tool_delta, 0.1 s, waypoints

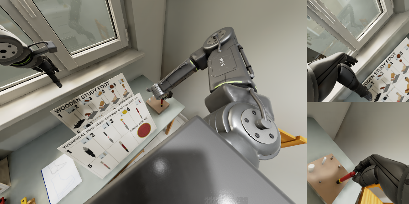R 75 565 419, 0 100 0, 59 0 81, 0, tips 13 34 103, 20 48 105, 5 47 104, -8 34 52, -18 34 47. L -362 264 295, 0 100 0, 59 0 -81, 81, tips 13 10 103, 18 -89 104, 3 -90 105, -11 -90 102, -24 -88 86. Base. Head -36 55. Camera 706, 0 82 57, 100 0 0

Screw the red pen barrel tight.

R500503474500500467505t499496501i500501500m500502501r500500502l500500501 L500500500500500500500 B501500500 E501500
